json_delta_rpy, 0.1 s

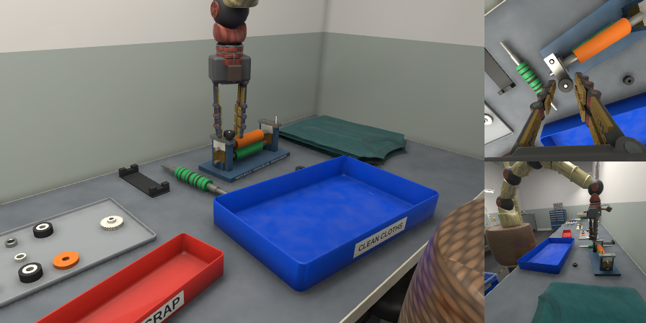R 759 -71 131, 0 0 -100, -35 -94 0, 36. Base. Camera 28 470 434, 72 -58 -39, -62 -79 2

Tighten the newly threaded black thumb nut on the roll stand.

{"arm": {"grip": 0.12}}
